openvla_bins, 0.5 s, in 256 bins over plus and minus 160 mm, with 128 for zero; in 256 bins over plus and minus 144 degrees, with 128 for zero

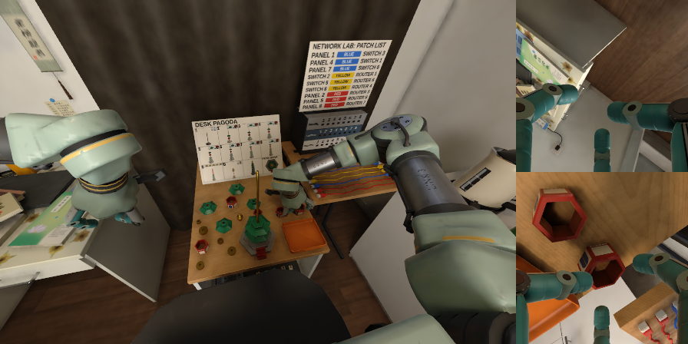R 158 136 701, 32 48 81, 67 -73 17, 54, tips 0 -19 133, 37 22 147, -37 21 147. L -321 95 383, -48 56 68, 83 54 14, 41, tips 0 14 133, 31 -18 147, -31 -17 147. Base. Camera 613, 0 -75 -66

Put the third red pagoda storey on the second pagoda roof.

130 137 139 128 128 128 97 128 128 128 128 128 128 128 128 128 128 128 128 128 128 128 73 128 128 128 128 128 128 128 128 128 128 128 128
